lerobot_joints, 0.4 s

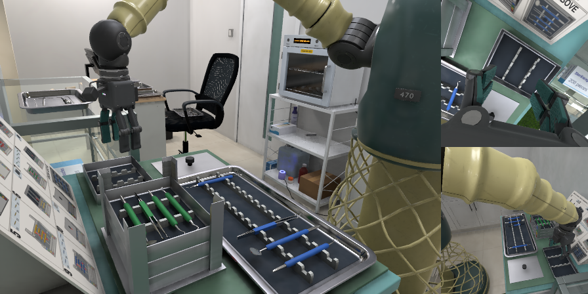R joints 135 36 13 92 -45 -52 12, 801 -442 124, 0 1 -100, 4 -100 -1, 78. Torso joints 660. Camera 1110 223 375, -66 -67 -35, -72 69 3
{"j1.pos": 135.2, "j2.pos": 35.7, "j3.pos": 13.0, "j4.pos": 91.9, "j5.pos": -45.0, "j6.pos": -51.6, "j7.pos": 12.4, "grip.pos": 70, "t1.pos": 660.3}

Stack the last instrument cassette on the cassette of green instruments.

{"j1.pos": 131.5, "j2.pos": 33.9, "j3.pos": 9.8, "j4.pos": 91.5, "j5.pos": -42.8, "j6.pos": -45.6, "j7.pos": 24.3, "grip.pos": 70, "t1.pos": 660.1}
